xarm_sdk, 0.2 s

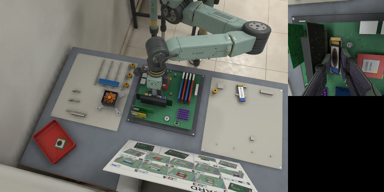R 622 -9 821, 19 0 -98, -98 0 -19, 21. Base. Camera 1014 102 1681, -40 -16 -90, -24 97 -7
arm.set_servo_cartesian([621.7, -8.8, 821.3, -169.0, 0.0, -90.0])
arm.set_gripper_position(150)
base.move(0.0, 0.0, 0.0)

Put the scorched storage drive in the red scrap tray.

arm.set_servo_cartesian([623.2, -8.9, 821.3, -168.2, -0.1, -90.0])
arm.set_gripper_position(122)
base.move(0.1, 0.0, 0.0)
